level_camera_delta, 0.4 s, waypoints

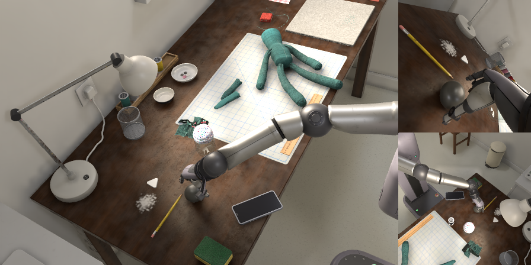R -165 1116 754, 0 100 0, -82 0 58, 61, tips 13 -11 103, 13 89 104, 5 36 62, -8 34 55. Camera 1155, -10 75 66, 99 13 0

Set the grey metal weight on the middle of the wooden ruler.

R500530500500500500499t500501500i500499500m500500500r500500499
